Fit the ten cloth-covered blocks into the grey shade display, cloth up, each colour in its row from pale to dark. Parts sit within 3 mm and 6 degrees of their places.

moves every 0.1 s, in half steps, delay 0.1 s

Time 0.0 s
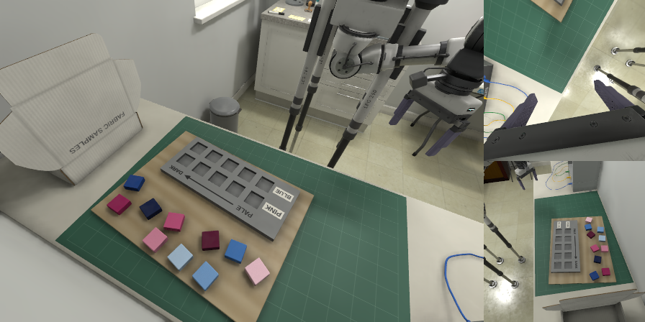C551 R612590347495599491474507596110e677559410

hold
B502500494
B508500480
B515499461
B522499446
B524499440
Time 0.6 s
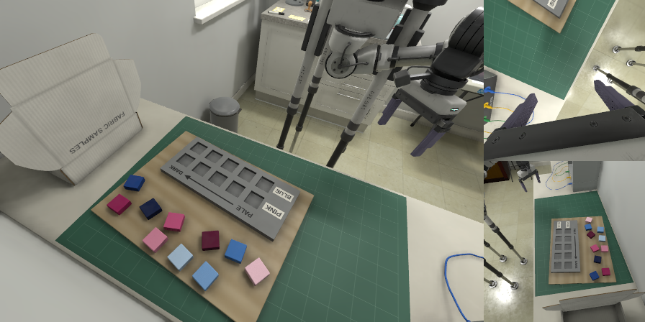C551 R599590346494599492480507598110e671559405

B523499444
B517499456
B510500475
hold
hold
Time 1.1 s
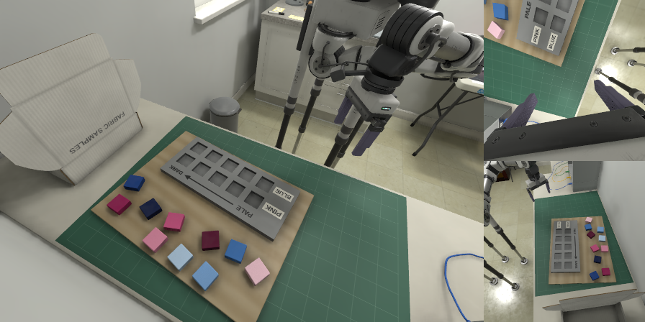C551 R571590346493600493495507600110e649559392

hold
hold
hold
hold
hold
R498500499
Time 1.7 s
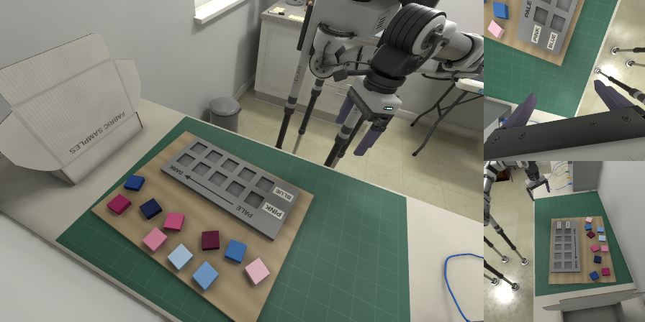C551 R572590346493599493495507600110e649559392

R494502500498496499500
R484504497496490498500e491500490
R474506495492484499500e484504480
R462508493489480500500e480506474
R451508492487474501500e473500471
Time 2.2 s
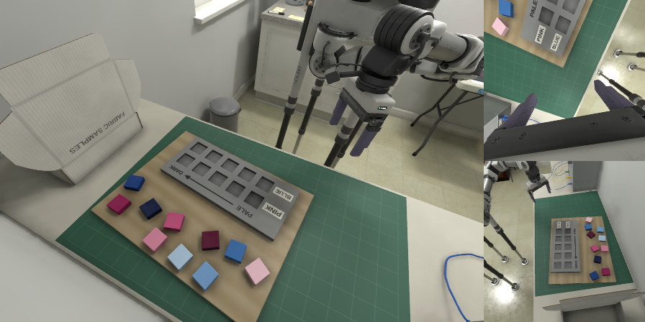C551 R569590345494599490489509599110e648559390

R440510494483470504500e466500466
R430508497480466507500e462502462
R422508500478464510500e456502460
R414506503479462515500e451502458
R408504507476462520500e448502459
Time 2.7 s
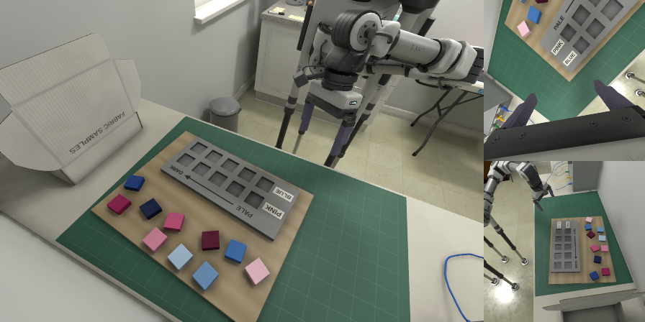C551 R551593344495596472460524588110e639559382

R406502512477462525500e445502460
R405500519479464530500e445504461
R405498525482466533500e444504463
R409496531484470537500e446504469
R414494533486474538500e448502474
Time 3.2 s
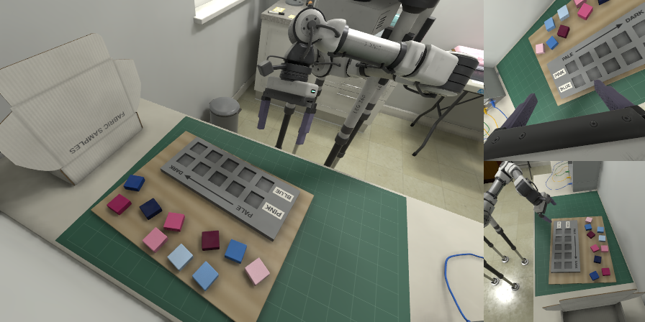C551 R527593348486587452429524566110e625560371

R422492535491478537500e453502478
R431492534494484534500e458502482
R443492532496488531500e465504485
R456494527496490524500
R467494521499492517500
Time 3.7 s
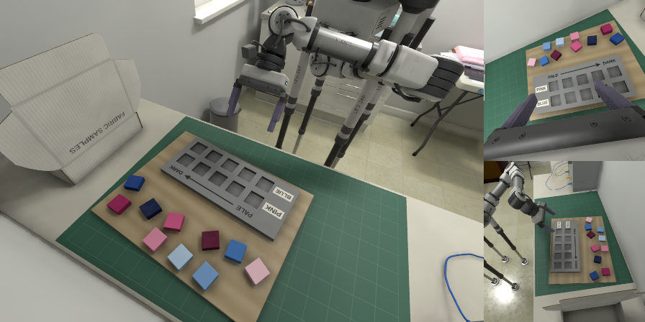C551 R510591356470576443415506552110e613560366

R481496514500496511500
R493498506
hold
hold
R493506486500502500460
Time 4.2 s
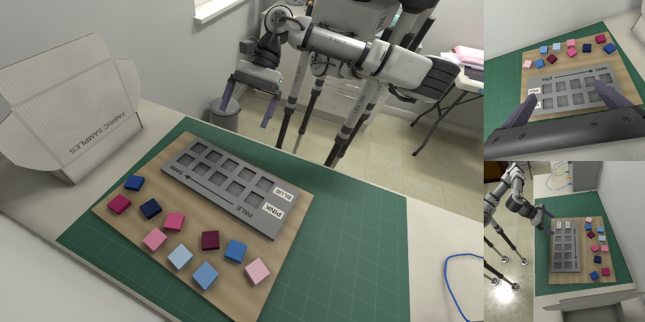C551 R507590358467574442413500550110e610560365

R486512470500504500460
R475522451503506499460
R466528436503506499500
R459534422501508498460
R458538413501508498472
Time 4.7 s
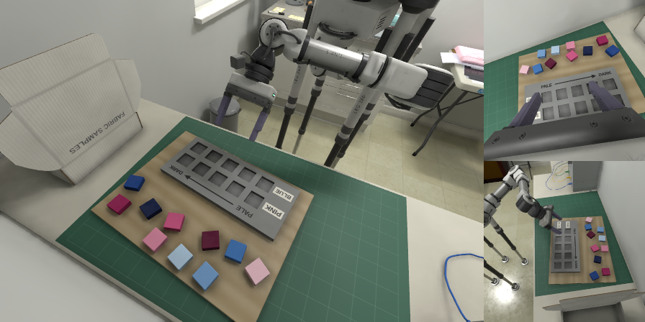C551 R501595348465575444415500553084e609564363

R456540410501508498500
R456540410500506500500
R456540410500506500500
R457542410500506500500
R457544410500508500500
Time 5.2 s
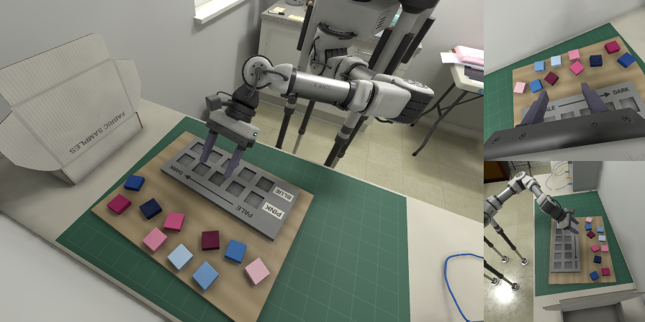C551 R490605325463576447419500558063e601572359

R457546412500506500500
R457546412500506500500
R456550414
R460554416500504500500
R460558420500504500500
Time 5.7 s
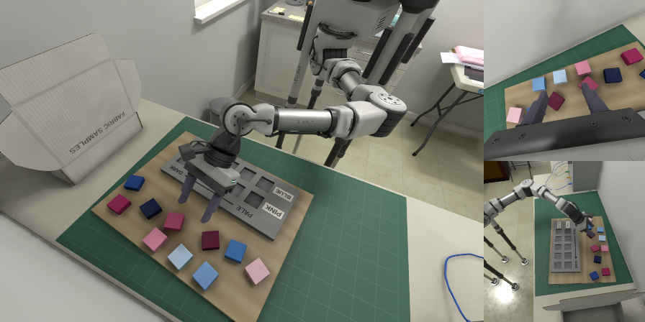C551 R480617303461577450421500562063e590580357

R465562429500504500500
R470562442
R481554462500502500500
R490542478
R497526492
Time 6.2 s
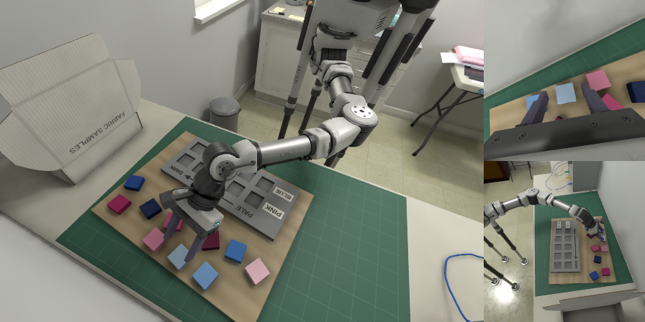C551 R472632289460578451423500564063e577589356

R499514497
hold
hold
hold
R499510497
R499520493
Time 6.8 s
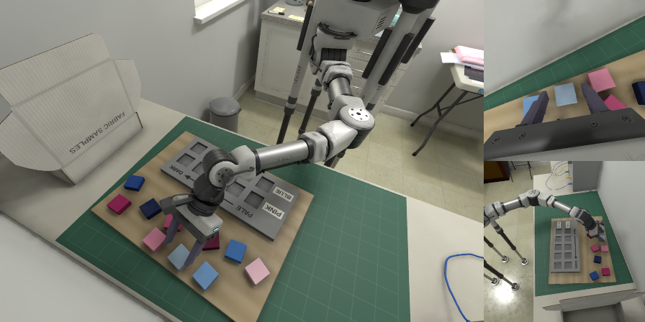C551 R472635288460577451423500564063e576591356

R497528492
R498526495500500500486
R498520499
R500514500
hold
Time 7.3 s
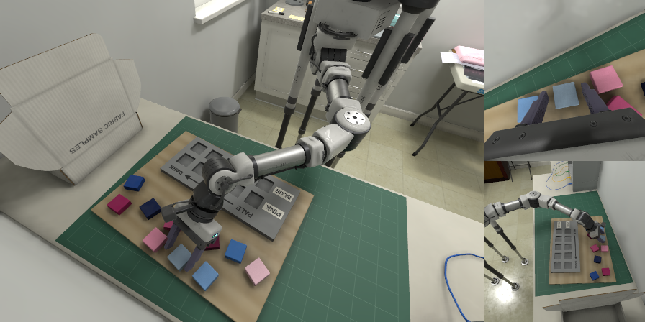C551 R472640287460577451423500564063e575594357

hold
hold
R500500500500500500460
R500500500500500500460
R500500500500500500490
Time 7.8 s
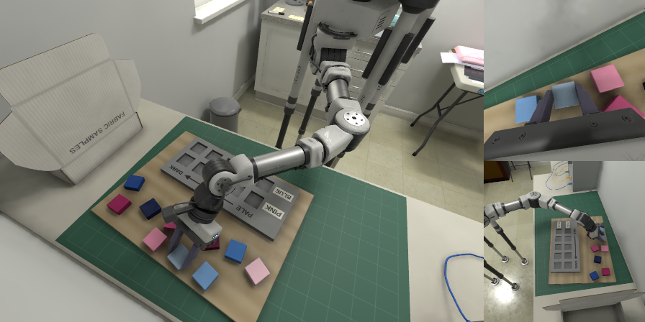C551 R472641287459577451423500564043e575594357

R500500500500500500490
R500492500500500500490
R501476503
R512458512
R529448529500498500500
R552452548500496500500
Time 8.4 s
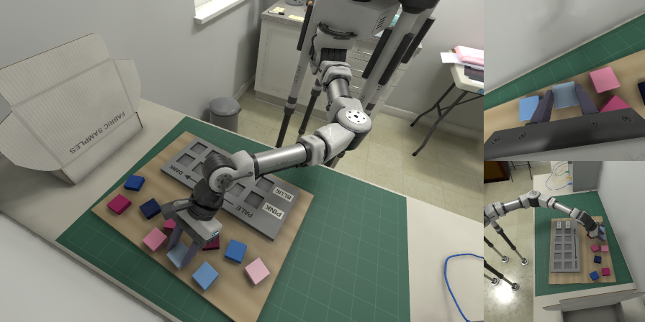C551 R472637288459577451423500564043e576592356

R567466567500496500500
R578480576500494500500
R582488582502494501500
R582494582503494499500
R582498582503494499500
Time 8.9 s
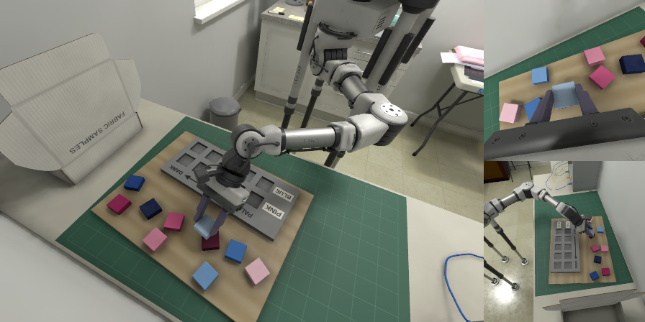C551 R489629304461577449421500561043e598587357

R582500582501494498500
R584502583500494500500
R584502583500494500500
R584506583503494499500
R580508579503494499500
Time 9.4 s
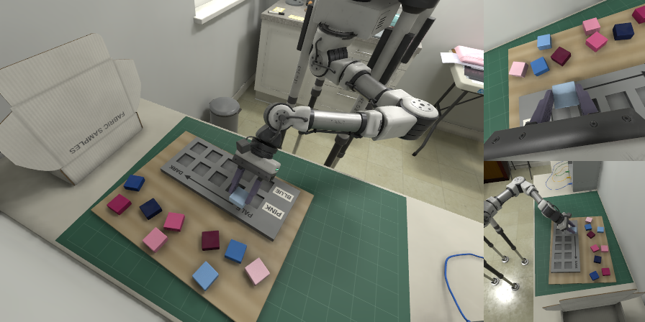C551 R509628325464577447418500557043e620587364

R573514574e566498539
R559520560500496500500
R540528539
R520526519
R508520508503498499500
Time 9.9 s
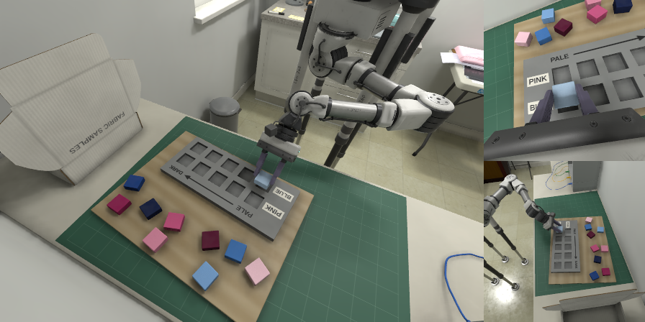C551 R525632341466577446415500553043e635588372

hold
hold
hold
R501504498
R503508499
R503512499
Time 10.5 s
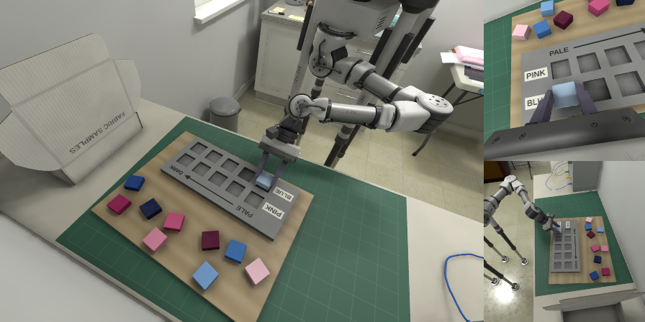C551 R526634342467577446415500553043e636590373

R501512498
R500514500
R500514500
R500512500
R500508500500500500513
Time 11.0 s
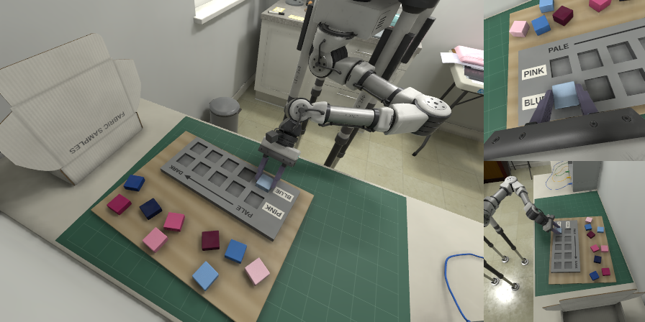C551 R527638342467577446415500553043e636592373

hold
hold
hold
hold
hold
R499486497
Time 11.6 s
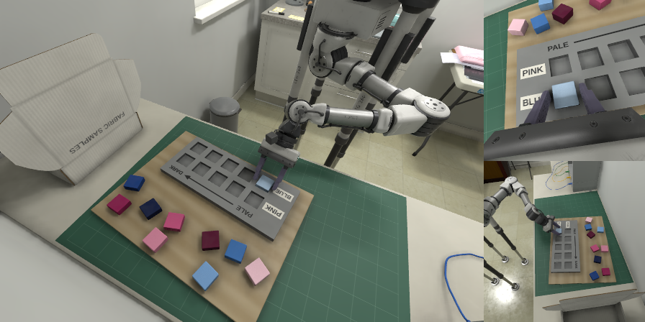C551 R527639342467577446415500553056e636592373

R495470491500500500508
R484460471500502500500
R469462450500504500500
R455472427500504500500
R447482415500506500500
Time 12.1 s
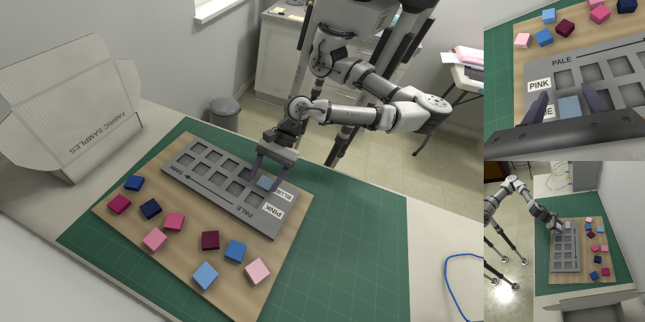C551 R524632337466577447416500554063e633589371

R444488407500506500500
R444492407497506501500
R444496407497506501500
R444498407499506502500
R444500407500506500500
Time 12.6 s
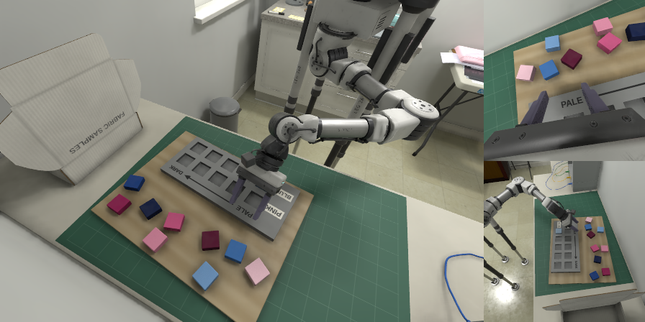C551 R509629312463577449419500558064e619588363

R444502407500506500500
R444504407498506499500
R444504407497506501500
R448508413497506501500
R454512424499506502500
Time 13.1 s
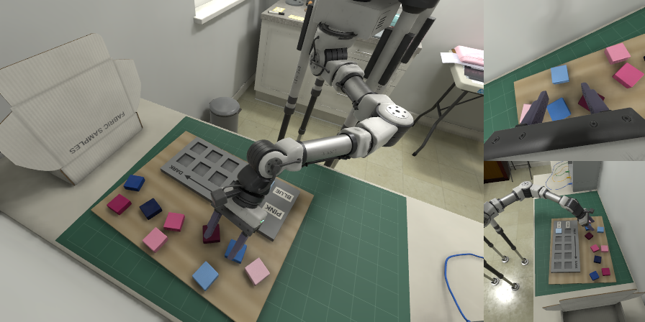C551 R495630288460577451422500563064e600589358

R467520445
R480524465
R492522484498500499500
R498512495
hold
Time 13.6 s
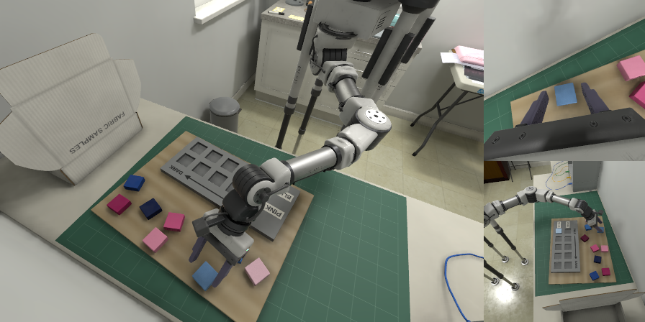C551 R489634278459577452424500564064e587592356

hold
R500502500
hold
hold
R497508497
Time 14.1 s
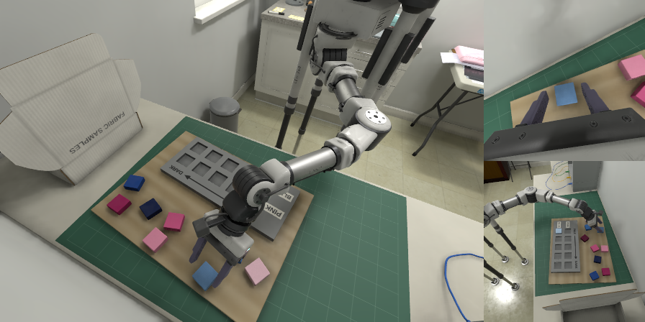C551 R489635278459577451423500564064e587592356

R497518492
R497528492
R497528497500500500486
R498522499
R500512500
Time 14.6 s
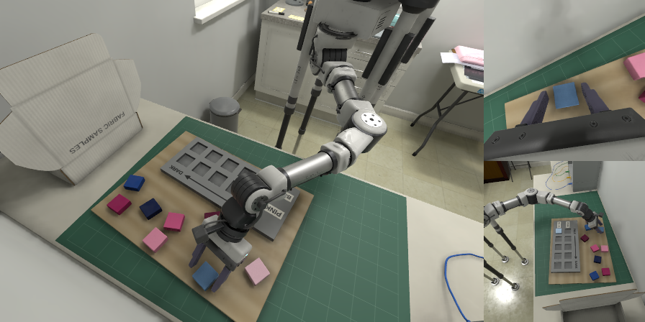C551 R488640277459577451423500564064e586594356

hold
hold
R500500500500500500460
R500500500500500500460
R500500500500500500490
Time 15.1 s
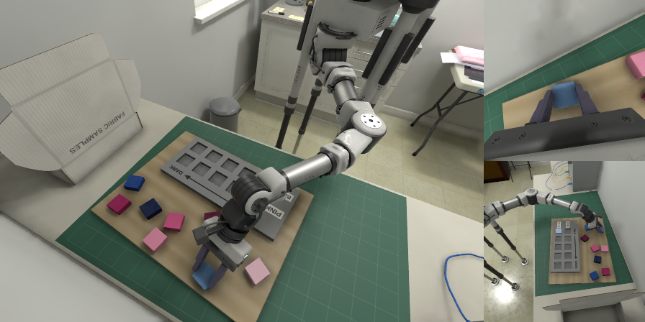C551 R488641277459577451423500564043e586595356

R500500500500500500490
R500498500500500500490
R499484502
R502466505
R509450525500498500500
R518448551
R528458579500496500500
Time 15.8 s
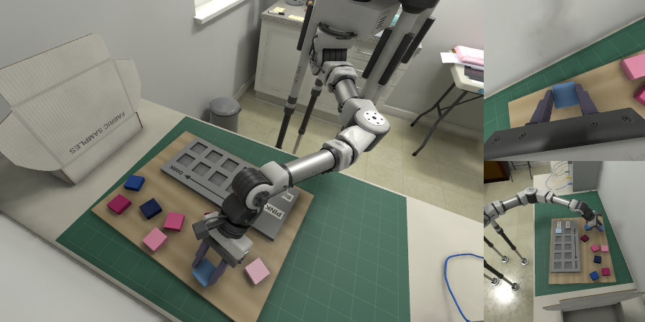C551 R489635279459577451423500564043e588592356

R535474597502494501500
R537486609503494499500e573480511
R538492611503494499500e565480515
R538496611501494498500
R540502612501494498500
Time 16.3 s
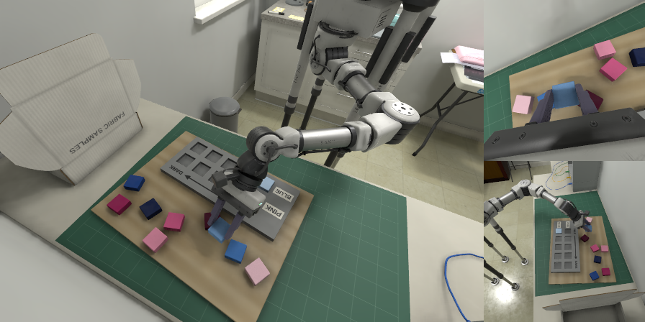C551 R496628302461577449420500561043e604586359

R538498611502494501500
R538502611502494501500
R538504611502494501500
R537506609501494498500
R535510604501494498500
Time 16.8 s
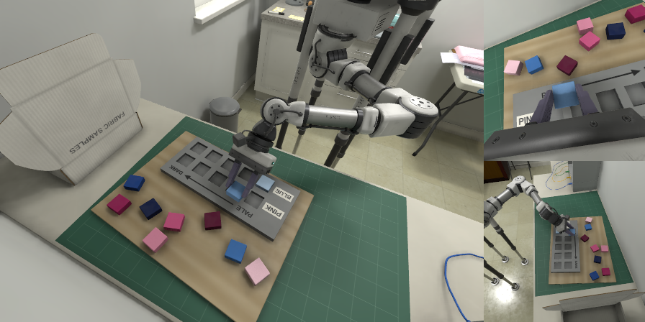C551 R506628330464577447417500556043e616585362

R531516591
R524524567502496501500
R513528540
R506522518
R501514507
